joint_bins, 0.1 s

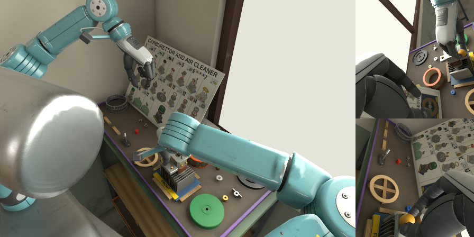R joints 119 37 -88 131 75 -69 60, 428 -35 129, 1 1 -100, 75 66 2, 5, tips 15 34 124, 15 62 125, 7 45 63. L joints 117 36 -68 83 115 -87 -23, 527 120 265, 0 0 -100, -19 98 0, 11, tips 15 -28 124, 16 -65 125, 6 -44 75. Torso joints 196. Base. Camera 86 -267 620, 66 38 -64, 53 -85 4

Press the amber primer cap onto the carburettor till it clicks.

128 128 128 129 127 128 129 0 126 116 134 126 140 134 128 128 128 128 128 128 128 128 128 128 30 128 128 128 128 128 128 128 128 128 128 128 128 128
